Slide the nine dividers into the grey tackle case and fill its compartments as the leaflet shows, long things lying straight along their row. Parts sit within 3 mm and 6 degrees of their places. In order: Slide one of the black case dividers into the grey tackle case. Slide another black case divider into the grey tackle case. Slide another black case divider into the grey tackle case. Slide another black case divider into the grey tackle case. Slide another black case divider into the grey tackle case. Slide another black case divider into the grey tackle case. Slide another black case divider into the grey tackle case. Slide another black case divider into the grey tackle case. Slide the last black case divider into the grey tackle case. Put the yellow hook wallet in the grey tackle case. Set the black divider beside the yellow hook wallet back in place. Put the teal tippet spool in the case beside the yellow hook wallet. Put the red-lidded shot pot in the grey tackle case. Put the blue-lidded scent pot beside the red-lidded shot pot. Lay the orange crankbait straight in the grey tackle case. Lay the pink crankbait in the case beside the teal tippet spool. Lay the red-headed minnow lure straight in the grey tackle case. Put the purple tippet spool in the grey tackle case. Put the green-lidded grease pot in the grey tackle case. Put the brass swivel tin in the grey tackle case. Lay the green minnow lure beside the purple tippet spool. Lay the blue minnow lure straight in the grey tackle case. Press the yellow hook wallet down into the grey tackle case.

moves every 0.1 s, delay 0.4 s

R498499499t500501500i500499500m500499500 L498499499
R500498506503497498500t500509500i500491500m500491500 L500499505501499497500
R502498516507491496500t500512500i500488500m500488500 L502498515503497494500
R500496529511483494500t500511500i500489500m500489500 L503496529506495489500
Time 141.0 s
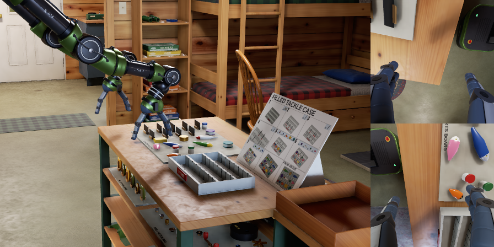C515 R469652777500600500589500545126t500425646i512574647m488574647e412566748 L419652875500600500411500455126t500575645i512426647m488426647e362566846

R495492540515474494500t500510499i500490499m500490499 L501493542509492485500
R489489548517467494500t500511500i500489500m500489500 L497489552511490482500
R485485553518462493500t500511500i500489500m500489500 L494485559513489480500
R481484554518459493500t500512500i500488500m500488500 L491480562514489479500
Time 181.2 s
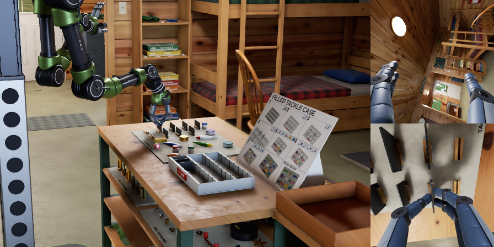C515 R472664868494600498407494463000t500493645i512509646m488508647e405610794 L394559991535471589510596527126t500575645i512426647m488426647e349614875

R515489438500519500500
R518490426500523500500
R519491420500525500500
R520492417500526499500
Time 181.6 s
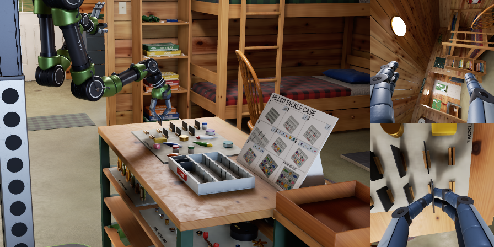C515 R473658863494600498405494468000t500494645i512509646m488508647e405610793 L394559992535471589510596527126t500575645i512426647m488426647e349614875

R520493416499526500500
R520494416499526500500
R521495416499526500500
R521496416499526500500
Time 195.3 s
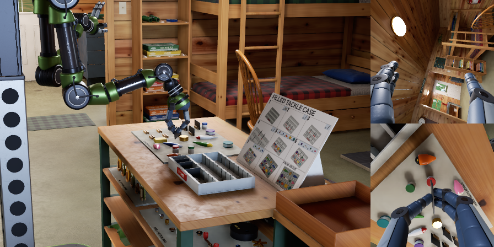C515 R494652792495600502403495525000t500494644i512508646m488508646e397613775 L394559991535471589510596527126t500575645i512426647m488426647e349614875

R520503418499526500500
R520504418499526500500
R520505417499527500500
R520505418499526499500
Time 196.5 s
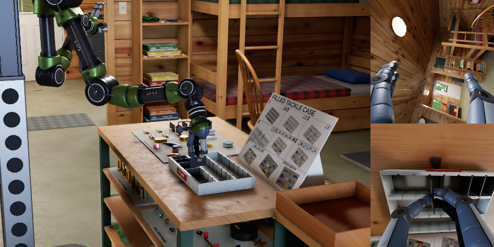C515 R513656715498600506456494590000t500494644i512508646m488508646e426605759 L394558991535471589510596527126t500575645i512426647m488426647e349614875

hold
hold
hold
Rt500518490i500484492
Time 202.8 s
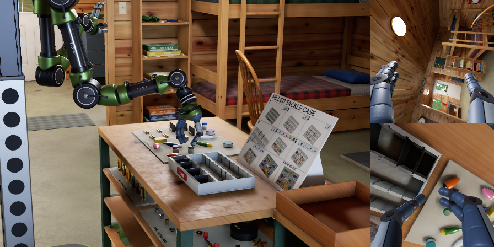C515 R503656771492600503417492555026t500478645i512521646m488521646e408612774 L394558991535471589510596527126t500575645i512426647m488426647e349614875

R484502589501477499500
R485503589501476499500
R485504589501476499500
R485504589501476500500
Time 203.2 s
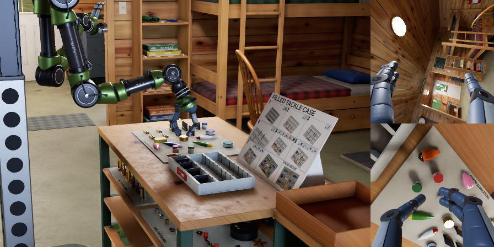C515 R499655800493600501405493532026t500478645i512521646m488521646e405612778 L394558991535471589510596527126t500575645i512426647m488426647e349614875

R485505589501476500500
R485506589502477500500
R485507586502477499500
R486507582502478499500
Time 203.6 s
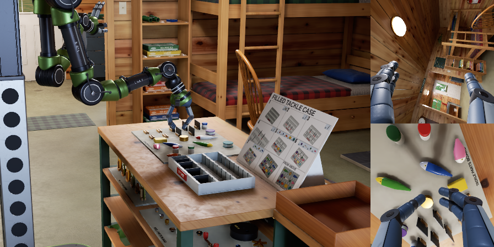C515 R494656828494600499400494506026t500478645i512521646m488521646e407611784 L394559991535471589510596527126t500575645i512426647m488426647e349614875

R488507569501482499500
R491507554501486500500
R494505533501491500500
hold
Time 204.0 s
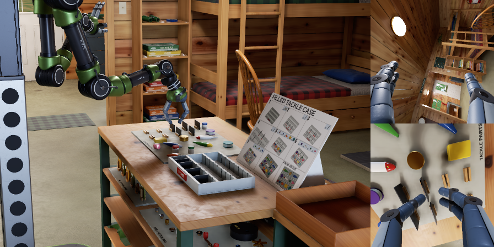C515 R490658853494600498402494483026t500478645i512521646m488521646e412609794 L394559991535471589510596527126t500575645i512426647m488426647e349614875

hold
hold
hold
hold
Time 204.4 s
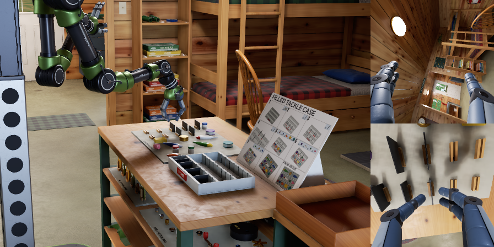C515 R487661873495600497406494465026t500478645i512521646m488521646e416605803 L394559992535471589510596527126t500575645i512426647m488426647e349614875

hold
hold
R500500498
hold
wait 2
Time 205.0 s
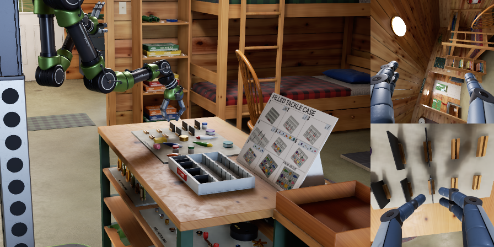C515 R487661874495600498407495464026t500478645i512521646m488521646e416604804 L394559992535471589510596527126t500575645i512426647m488426647e349614875

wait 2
R499505498t500504500i500496500m500495500
R499512497
R499516496
R500516497t500503500i500496500m500495500
R500512497501500500500t500503500i500496500m500495500
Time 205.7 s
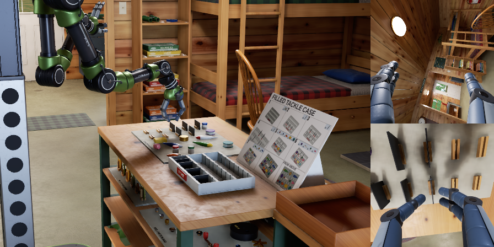C515 R487661874495600498407495464026t500478645i512521646m488521646e416604804 L394559991535471589510596527126t500575645i512426647m488426647e349614875

R500508498t500503500i500496500m500495500
Rt500503500i500496500m500495500
Rt500503500i500496500m500495500
Rt500503500i500496500m500495500
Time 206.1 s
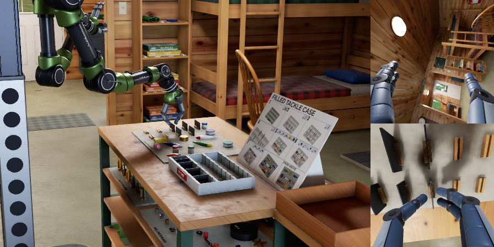C515 R487665873495600498407494464017t500482645i512517646m488516646e416605803 L394559991535471589510596527126t500575645i512426647m488426647e349614875

Rt500503501i500496500m500495500
R499496499t500503501i500496500m500496500
R499493499t500504500i500496500
R499488499t500500499i500496501m500499500
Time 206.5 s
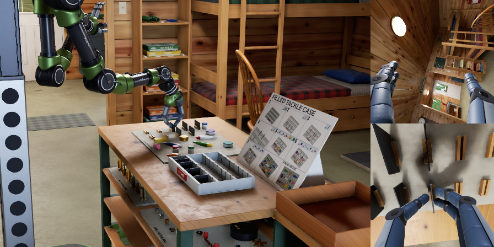C515 R487668873495600498407495464009t500485645i512513646m488511647e416605803 L394559991535471589510596527126t500575645i512426647m488426647e349614875

R499483499t500505498i500498499m500495498
R500477499t500512494i500493496m500489495
R500474497500501500500t500520490i500488493m500484492
R503476488500504500500t500520489i500486492m500484491
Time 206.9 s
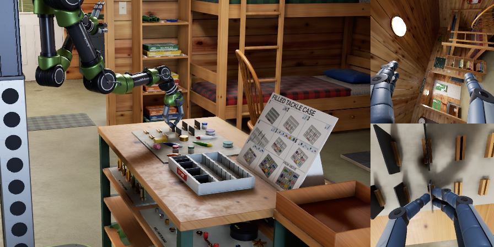C515 R487667873495600498407495464001t500489646i512508646m488506647e415605803 L394559992535471589510596527126t500575645i512426647m488426647e349614875

R505481474500509500500t500519491i500486493
R510486456500515500500t500518491
R513489440500521500500m500484492
R517490428500525500500
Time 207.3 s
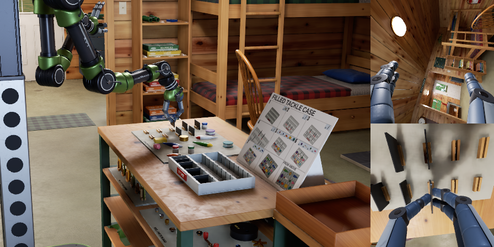C515 R487661873495600499407495464000t500491644i512506646m488505647e415605803 L394559991535471589510596527126t500575645i512426647m488426647e349614875

R518491422499527500500
R519491420499528500500
R519492419499529500500
R519494419499529500500
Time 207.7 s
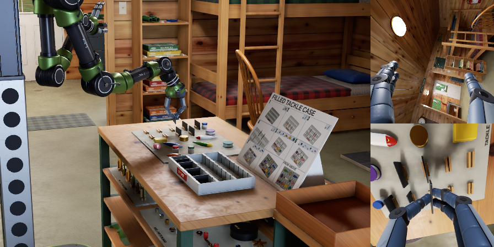C515 R489656862495600500403495477000t500491644i512506646m488505646e414607798 L394559992535471589510596527126t500575645i512426647m488426647e349614875

R519495419499529500500
R518497419499529500500
R518498419499529500500
R518500419499529500500
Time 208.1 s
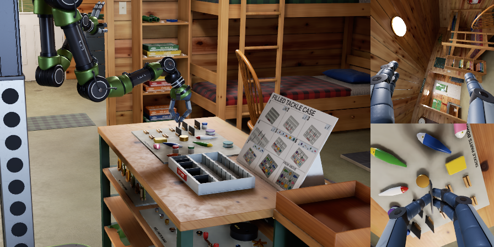C515 R495653837495600501400495508000t500491644i512506646m488505646e411610789 L394559991535471589510596527126t500575645i512426647m488426647e349614875

R519501418499529500500
R519502419499529500500
R519503419499529500500
R518505419499528500500
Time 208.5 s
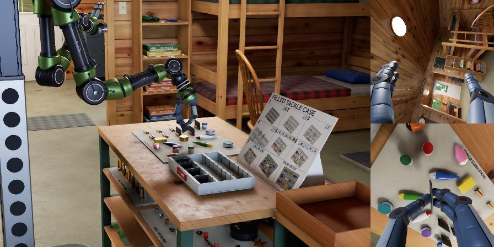C515 R502652811495600503408495539000t500491644i512506646m488505646e410611783 L394559991535471589510596527126t500575645i512426647m488426647e349614875

R519506419499528500500
R518507421499528499500
R517507426499527499500
R514508437499522499500
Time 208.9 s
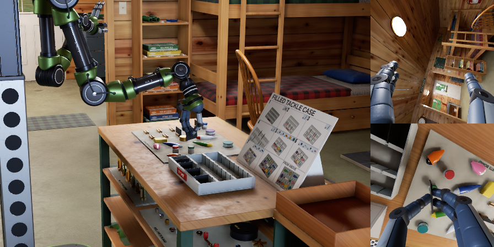C515 R508652785496600504426494567000t500491644i512506646m488505646e414610778 L394558991535471589510596527126t500575645i512426647m488426647e349614875

R511508451499517500500
R506506469499511500500
hold
Rt500517491i500485492m500483491
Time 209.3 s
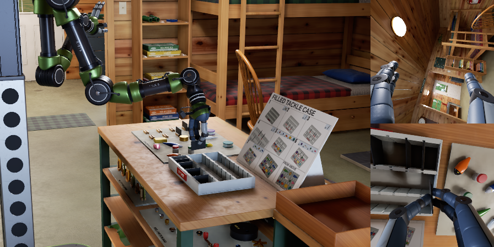C515 R514655760497600505450494586000t500491644i512506646m488505646e421608773 L394558991535471589510596527126t500575645i512426647m488426647e349614875

hold
hold
hold
hold
